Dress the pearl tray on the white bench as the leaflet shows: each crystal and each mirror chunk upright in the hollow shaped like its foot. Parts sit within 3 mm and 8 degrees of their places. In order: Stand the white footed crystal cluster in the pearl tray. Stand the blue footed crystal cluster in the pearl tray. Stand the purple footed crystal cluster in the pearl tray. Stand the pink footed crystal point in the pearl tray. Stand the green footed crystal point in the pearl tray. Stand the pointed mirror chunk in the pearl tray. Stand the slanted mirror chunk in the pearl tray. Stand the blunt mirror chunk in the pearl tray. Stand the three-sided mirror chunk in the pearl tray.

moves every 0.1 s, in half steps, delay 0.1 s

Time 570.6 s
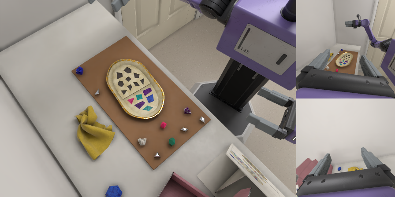C565 R469625381442507419422527557094e518686475 L575646314416507554554518582094e704641296

hold
R505500487
R515502465
R525512434502502500500
R535526410502502499500
R541546395504506499500
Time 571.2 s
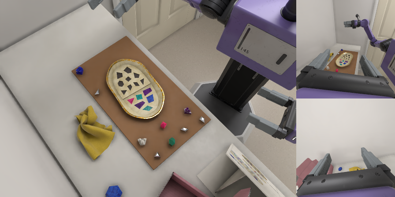C565 R472626374442507419423527558094e517684475 L575646314416507554554518582094e704641296

R542564391509508498500
R539580392511512497500
R534590395516516494500
R534598403518520492500
R534606412521524491500
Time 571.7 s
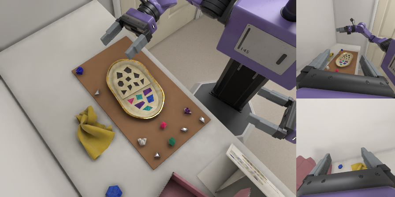C565 R480641350436516425429524566094e509669469 L575646314416507554554518582094e704640296

R536612420524528487500
R533616424527532484500
R531618425530536481500
R530622427532538477500
R532622430531540475500
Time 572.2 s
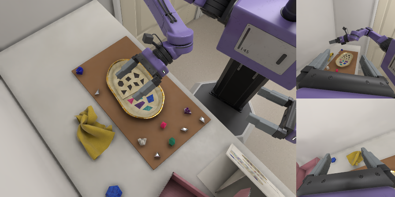C565 R487666333424536446449517584094e500644445 L575646314416507554554518582094e704640296

R533624434530540472500
R534624436526540471500
R534626438524538469500
R534624438520534470500
R533622440517530473500
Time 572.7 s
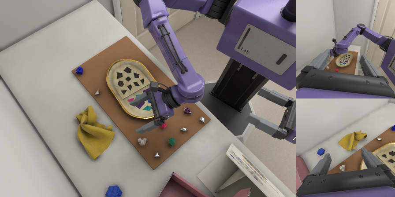C565 R493694318423560481479505598094e504636406 L575646314416507554554518582094e704640296

R528610445512522478500
R524594454506514485500
R515564467502506492500
R506534483
R501510494
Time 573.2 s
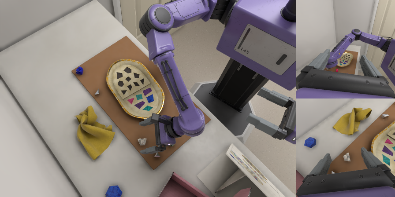C565 R499715308429570496494499600094e510647385 L575647314416507554554518582094e704640296

hold
hold
hold
hold
R490518500500498500460
R482536500500496500460
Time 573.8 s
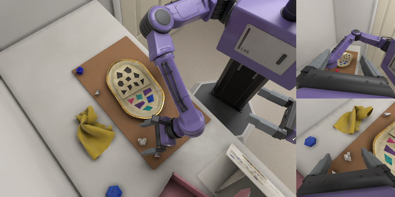C565 R499715308429570495493500600094e510648384 L575646314416507554554518582094e704641296

R481550501500498498460
R487548501500498500479
R496534501
hold
hold
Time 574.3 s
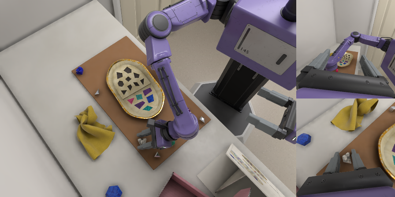C565 R496724308429571494492500600037e509653384 L574647314416507554554518582094e704641296

hold
hold
R500500500500500498491
hold
R500500500500500500491
hold
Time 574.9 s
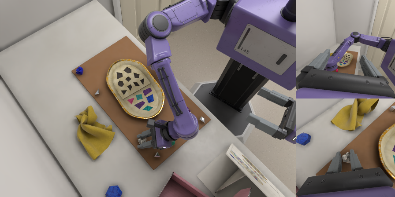C565 R496724308430571494492500600028e509654384 L575646314416507554554518582094e704641296

R500500500500500500492
hold
R500498500500500500492
hold
hold
R498480508500494500500
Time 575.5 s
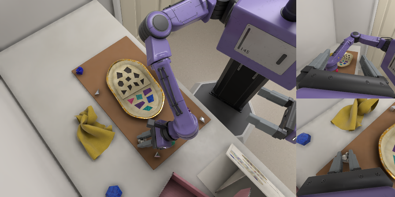C565 R496724308430571494492500600022e509654384 L575646314416507554554518582094e704641296

R493462519498484501500
R481454543498466501500e453474591
R471458567497448503500e437484639
R465470584495434503500e435498680
R467478591495428503500e450512702
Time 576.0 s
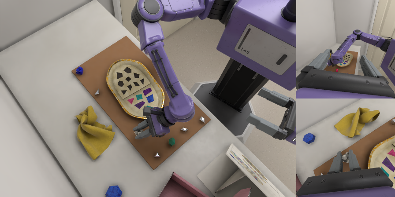C565 R492717315432570478469501595022e502650397 L575647314416507554554518582094e704641296

R469484593496426501500e472532720
R472486594496426501500e499556727
R472490598494426500500
R471494600492426500500
R471496600492430498500
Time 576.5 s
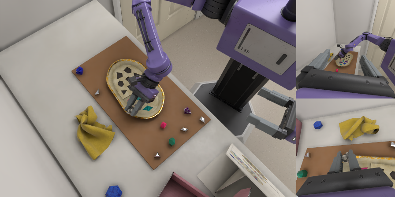C565 R486714336454568442423503564022e497657444 L575646314416507554554518582094e704640296

R472496596492434498500
R472498594494438499500
R471500594494442499500
R470502598495442497500
R468504605495442497500
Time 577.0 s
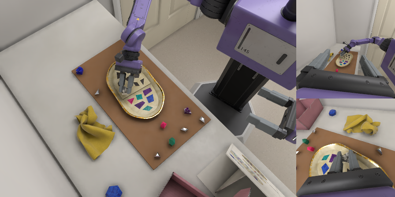C565 R480713357487565425402505521022e515673476 L575646314416507554554518582094e704640296

R469506610495444495500
R471508602495454497500
R474508586497468497500
R483506553499482498500
R491502527
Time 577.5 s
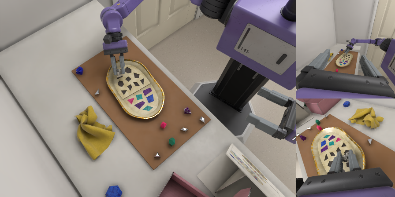C565 R474715379514562423401507488022e523678482 L574646314416507554554518582094e704640296

hold
hold
hold
R501520496
R501538494
R501540494
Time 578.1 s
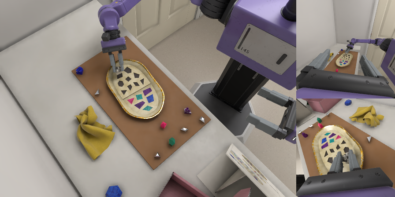C565 R473716380516563424401508486022e523678482 L575646314416507554554518582094e704640296

R500528498
R497514503500502500500
R495506505
R497504505505500505500
R500504500512500509500
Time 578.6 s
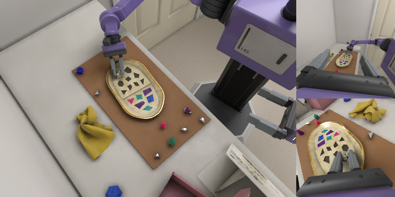C565 R473722380516562423401508486022e523679482 L575646314416507554554518582094e704640296

R502506499517500515500
R503506497517500515500
R502506499510500511500
R502506499505500505500
hold
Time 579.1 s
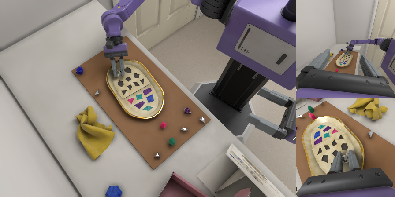C565 R473723380510570429401501486022e522677482 L575646314416507554554518582094e704640296

hold
hold
R500502500500500500516
hold
hold
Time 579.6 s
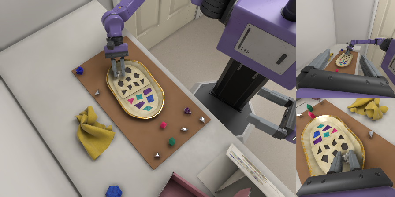C565 R473723380509571430401500487037e522677482 L575646314416507554554518582094e704640296

hold
R500488500
R500468500
R490444500500502500500
R475428502500504500500
R443432504500510500500
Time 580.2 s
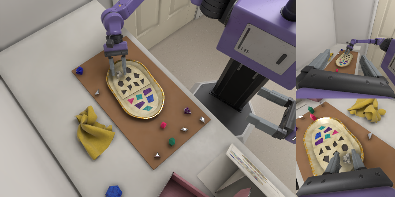C565 R473719380509571430401500487038e522677482 L575646314416507554554518582094e704640296

R409454510502516500500
R382480512502520500500
R367498514502522500500
R367510514500522500500
R372518516502522500500
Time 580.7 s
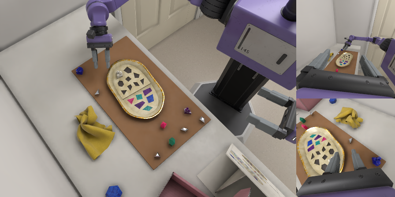C565 R454710382502572430400500498038e515673476 L575646314416507554554518582094e704640296

R385522515501518502500
R404526513501514502500
R432524510
R462516505
hold
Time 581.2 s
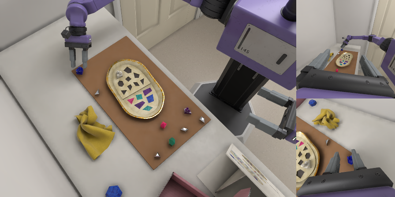C565 R431714384494572431400500509038e506666465 L574646314416507553554518582094e704640296

hold
hold
hold
R502520492500498500500
R501538486
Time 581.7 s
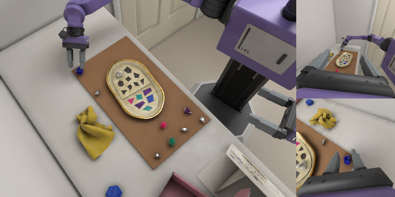C565 R429715385493572431401500510038e505666464 L575646314416507554554518582094e704640296

R501552488500496500500
R500550494
R500534498
R500516500500500500500
hold
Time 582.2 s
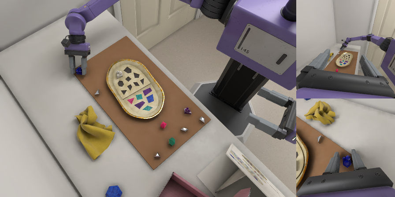C565 R429724383494572431400500508038e503665461 L574647314416507554554518582094e704640296

hold
hold
R500500500500500500491
hold
hold
R500498500500500500491
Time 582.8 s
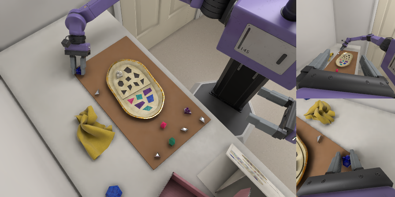C565 R429725383494572431400500508029e503665461 L575646314416507554554518582094e704640296

hold
R500500500500500500492
R500500500
R500500500500500500492
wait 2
R506476500500508500500
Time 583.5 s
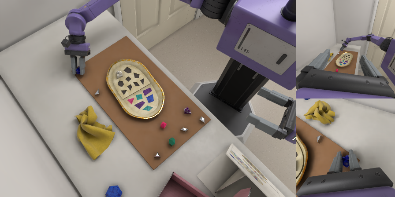C565 R429725383494572431400500508023e503665461 L575646314416507554554518582094e704640296

R515456499500520498500
R529448499503542497500
R544454498503560497500
R552462498503574497500
R554468499501578496500e550522556
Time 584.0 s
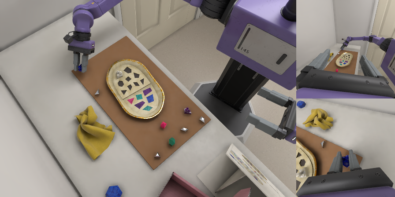C565 R433718383482573435404501529023e509669470 L575646314416507554554518582094e704640296

R556476499499580496500e536508538
R558482500499580496500
R561486503499580496500
R561488505499580496500
R563490505499580496500
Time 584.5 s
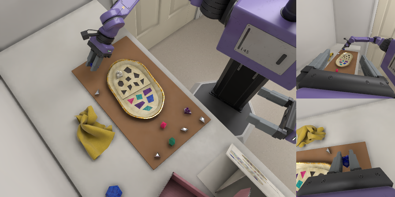C565 R446712383450575455436504577023e517672479 L575646314416507554554518582094e704641296

R565494506499580496500
R571496505497580495500
R573498506497582495500
R579500505497582495500
R583504506499582496500
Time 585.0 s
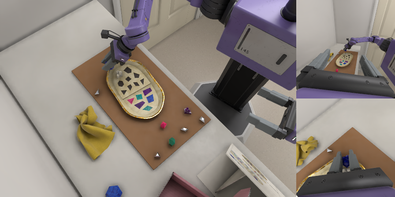C565 R460710384435575488491508599023e512669473 L575646314416507554554518582094e704641296

R589506506497580495500
R594508505497578495500
R594512503499568496500
R588516501499552496500
R562512501501532496500
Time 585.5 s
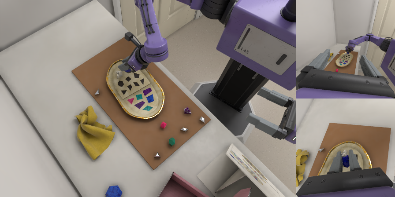C565 R479711385440577522546511588023e501663456 L575646314416507554554518582094e704641296

R533508502
hold
hold
hold
R485502511
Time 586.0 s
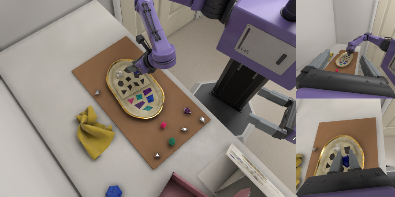C565 R487713385445578530558510581023e498661450 L575646314416507554554518582094e704641296

R468506523
R454518534
R452532535
R465542526
R480544514
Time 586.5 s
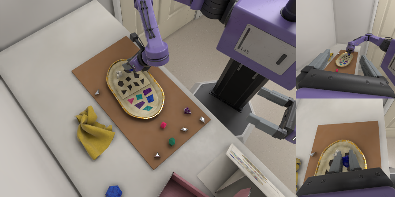C565 R480715390445578530558510581023e501663456 L575646314416507554554518582094e704641296

R493536504500500500500
R498524501
R499512504
R500506508
R500502506508500502500
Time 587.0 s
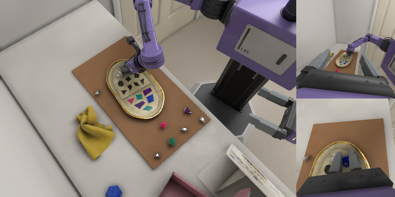C565 R478722392445578531559510581023e501665457 L575646314416507554554518582094e704641296

R500500500516500502500
R501502496522500503500
R501502494522500503500
R501504496
R500504498
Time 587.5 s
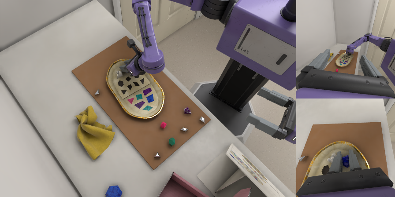C565 R478723392444573538558502581023e499663452 L575647314416507554554518582094e704641296

hold
hold
hold
R500502500500500500510
R500502500500500500505
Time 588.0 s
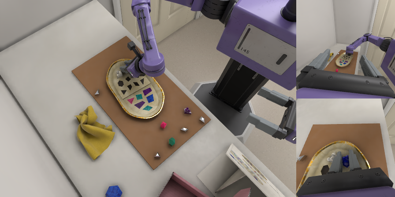C565 R478723392443572541558500581023e498663450 L575646314416507554554518582094e704641296

hold
hold
R500498500
R500478500
R500456498500496498500
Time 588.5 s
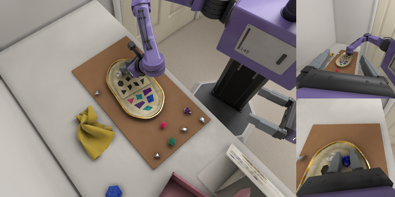C565 R478723391443572541558500581028e498663450 L575647314416507554554518582094e704641296

R507446487500478500500
R514452477500456500500
R517468463500436500500
R514482452500428500500
R503494437500424502500
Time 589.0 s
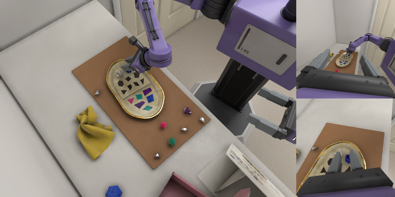C565 R480714387435572524534500594028e500662455 L575646314416507554554518582094e704641296

R494500424500424502500
R489502419500424502500
R491504421500424500500
R497504429498422500500
R503504439498422500500
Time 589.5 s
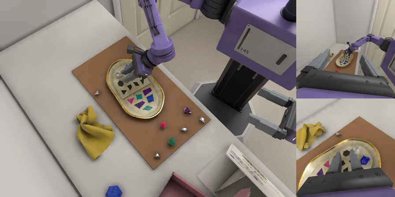C565 R479714371432572486478499598028e503665461 L575647314416507554554518582094e704641296

R511502449498422500500
R521500458498422501500
R531498466498422501500e542518556
R542496473496422499500
R554496481498422500500
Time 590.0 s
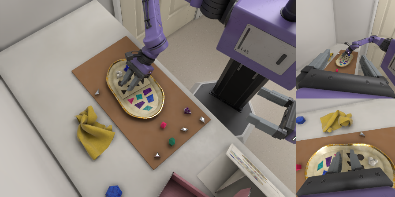C565 R483714361451571450428499569028e510669471 L575646314416507554554518582094e704641296

R564494483496422499500
R576492486498422500500
R583492488498424500500
R593494490499424498500
R599494492499422498500
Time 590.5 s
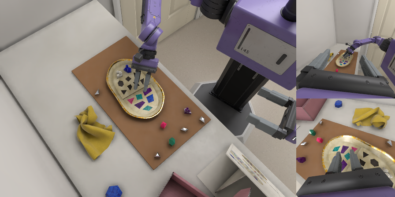C565 R498713358486571431402499519028e517671478 L575646314416507554554518582094e704641296

R593496490499422498500
R584496486499422498500
R569500478499422498500
R558502475499422498500
R552504474500422498500
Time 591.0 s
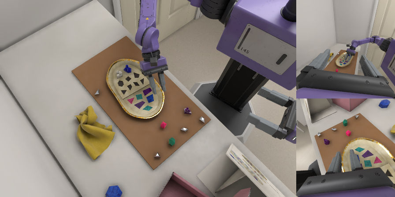C565 R516712354527570434408499462028e514670475 L575646314416507554554518582094e704641296

R552502474500422498500
R552502474500422498500
R552504472499422498500
R555506470499424498500
R555508468498426500500e462478379
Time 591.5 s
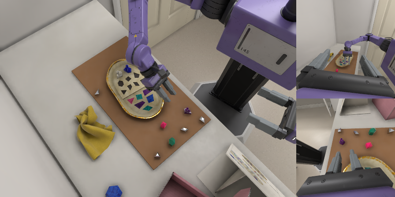C565 R528713349560570461444500417028e501663456 L575646314416507553554518582094e704641296

R558510465498434500500e472484380
R556512465500444500500
R539510475500464500500
R520506486
hold
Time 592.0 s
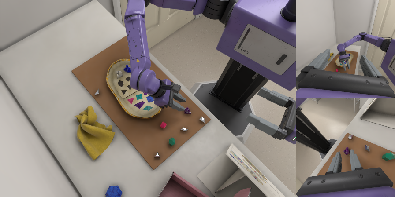C565 R538715342571570489484500401028e495658431 L575647314416507554554518582094e704641296

hold
hold
R519504499500498500509
R536510497500496500500
R547524495500494500500
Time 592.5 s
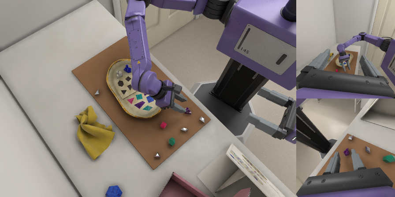C565 R540716341571570489485500401037e495658429 L575646314416507554554518582094e704641296

R540536496500492500500
R527544499
R513540499
R504528499
hold
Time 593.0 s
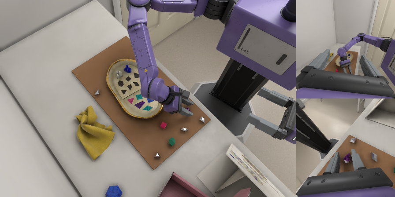C565 R547723341571570492489500401037e495660424 L575647314416507554554518582094e704641296

hold
hold
R500500500500500500491
hold
R500500502500500500492
hold
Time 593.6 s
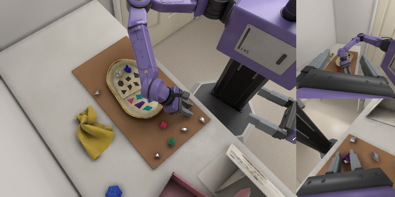C565 R547724341571570492489500401028e495661424 L575646314416507554554518582094e704641296

R500500500500500500492
hold
R500498500500500500492
hold
hold
R500500500
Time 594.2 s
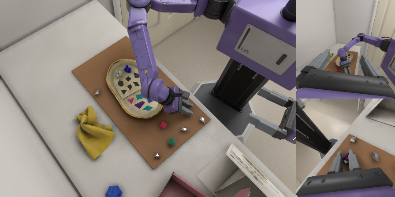C565 R547724341571570492489500401022e495661424 L575646314416507554554518582094e704641296

R500496500500502500500
R496480501498512500500
R489460503498524500500
R480454507498544500500
R471460509498562501500
R464470512498574501500
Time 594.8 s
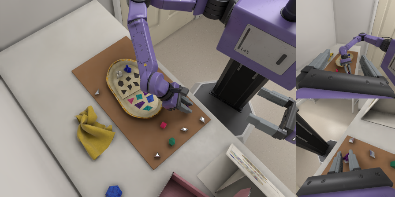C565 R545719341570570483476499403022e495660431 L575647314416507554554518582094e704641296

R462476513498578501500
R459482515498578501500
R457484514500578502500
R447488507499578504500
R435492498499580504500
